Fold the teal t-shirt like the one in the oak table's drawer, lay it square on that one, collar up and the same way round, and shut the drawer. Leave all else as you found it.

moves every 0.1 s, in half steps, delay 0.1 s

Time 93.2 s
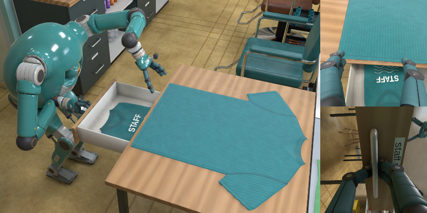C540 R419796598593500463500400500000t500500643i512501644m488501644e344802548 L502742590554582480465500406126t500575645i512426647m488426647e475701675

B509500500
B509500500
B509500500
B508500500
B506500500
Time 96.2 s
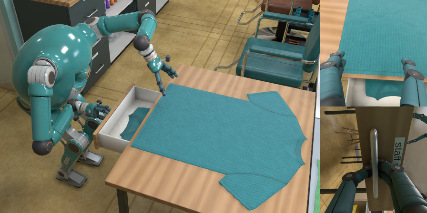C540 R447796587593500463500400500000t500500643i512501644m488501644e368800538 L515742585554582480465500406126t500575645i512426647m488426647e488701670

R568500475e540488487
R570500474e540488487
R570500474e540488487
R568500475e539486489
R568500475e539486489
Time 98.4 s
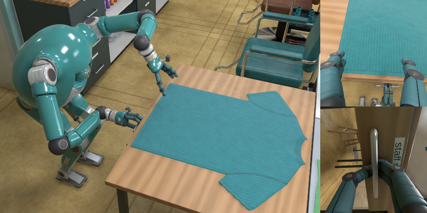C540 R484796573593500463500400500000t500500643i512500644m488501644e388793532 L515742585554582480465500406126t500575645i512426647m488426647e488701670

R523500493
R523500493
R523500493
R523500493
R525500492
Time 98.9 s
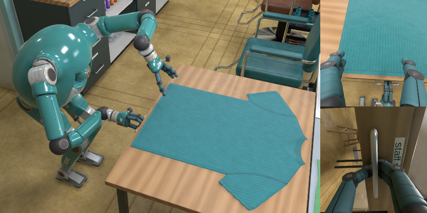C540 R487796572593500463500400500000t500500643i512500644m488501644e389792532 L515742585554582480465500406126t500575645i512426647m488426647e488701670

R525500492
R523500493e518492498
R523500493
R525500492
R525500492
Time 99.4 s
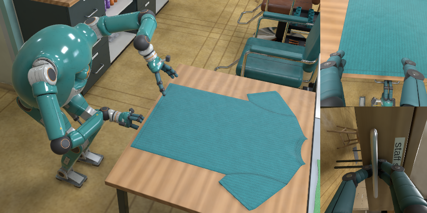C540 R489796571593500463500400500000t500500643i512500644m488501644e391791532 L515742585554582480465500406126t500575645i512426647m488426647e488701670

R523500493
R523500493
R523500493
R523500493
hold
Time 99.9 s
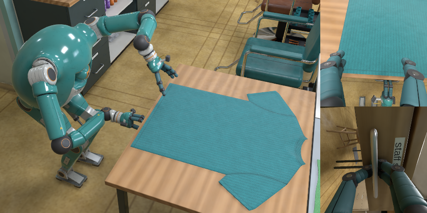C540 R490796571593500463500400500000t500500642i512500644m488501644e392791532 L515742585554582480465500406126t500575645i512426647m488426647e488701670

R502502500
hold
Rt500519488i500485492m500485492
R504498499
Ri500486492m500486492
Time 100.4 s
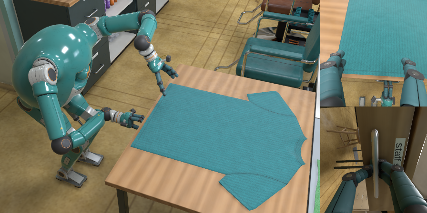C540 R490796571593500463500400500000t500500643i512500644m488501644e391792532 L515742585554582480465500406126t500575645i512426647m488426647e488701670

Rt500518489i500487493m500486493
R500500500i500486493
hold
Rt500516491i500489494m500488494
Rt500514492i500490495m500489495
Rt500513492i500491495m500491495 L501498506500498500500t500494500i500506500m500506500
Rt500501497i500501498m500501498 L503488522500494498500t500488500i500512500m500512500
Rt500483501i500515501m500515501 L506478538500488498500t500489500i500512500m500512500
Rt500476502i500523502m500523502 L508474547500486498500t500490500i500511500m500511500
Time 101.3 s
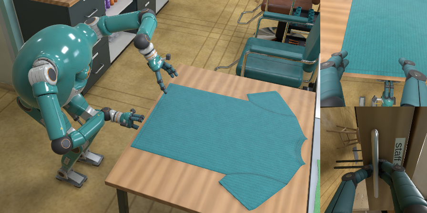C540 R490796571593500463500400500000t500497643i512503644m488503644e391792532 L516740588555582482468500405114t500566646i512435647m488435647e488701671

Ri500520503m500519503 L510474553502484498500t500493500i500511500m500511500
Rt500481502i500519502m500518502 L512470557501482496500t500494500i500511500m500511500
Rt500487501i500514501m500513500 L513468559499482496500t500495500i500511500m500511500
Rt500493500i500512500m500512500 L513468561499480496500t500494500i500511500m500511500
Rt500501500i500509500m500509500 L512468565502480498500t500493500i500511500m500511500
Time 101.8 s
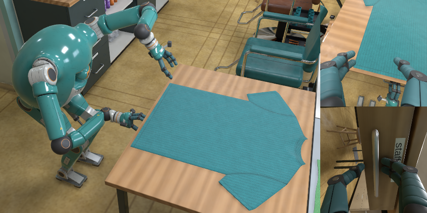C540 R490797571593500463500400500043t500468646i512528646m488529646e391792532 L519731605560579492486500401085t500555646i512453647m488453647e488695683

Ri500507501 L512466565502480498500t500492500i500511500m500511500
R500498500t500503500i500504501m500503500 L515464566499478496500t500491500i500512500m500512500
R488496503m500501500 L513464567501478496500t500491500i500512500m500512500
R477496507i500501501m500497500 L513464567501480496500t500491500i500505500m500505500
R468498513i500496500m500495500 L512466565501480496500t500491500i500506500m500506500
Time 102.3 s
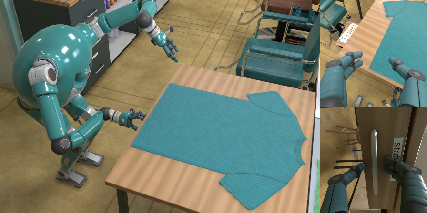C540 R488796572593500463500400500045t500471645i512533647m488533646e390792532 L522722622563578503504501400058t500543646i512468647m488468647e487692692

R463498516i500494500m500495500 L514466563500480498500t500489500e489482535
R458498515 L513468561500480498500t500498499i500502499m500502499
R458498515e482506502 L511468559501480496500t500491498i500508498m500508498
R460498515e484506501 L511472557501482496500t500494500i500501500m500501500
R464498514e484508503 L512472553502484498500t500491498i500506499m500506499
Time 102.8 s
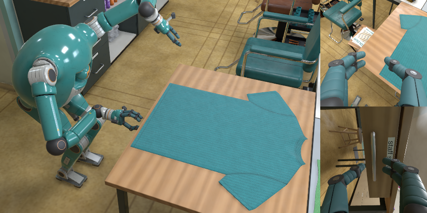C540 R476795576593500463500400500039t500471645i512528647m488528646e384794533 L526713641564575516524500403038t500530645i512475646m488475646e485688703

R466498514e482508504 L510476547502486498500t500498501i500497501m500497501
R472498510e485506505 L508480537500488498500
L505488521t500502501
hold
R500500500
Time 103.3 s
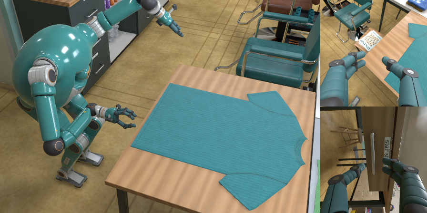C540 R471795578593500463500400500039t500471645i512528647m488528646e381795534 L528708649563575521532500405038t500528646i512473647m488473647e483687707

hold
hold
R504500501500498500500
R510496506498496498500
R516488509493492497500
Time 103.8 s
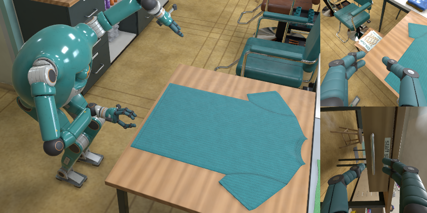C540 R471795579593500464500400500039t500471645i512528647m488528646e381795533 L528708649563575521532500405039t500529646i512473647m488473647e483687707

R521482514489488498500
R529476518485484499500e516488490
R534470525481482498500e518488490
R537464531476478495500e524482487
R541460536474474493500e527476484
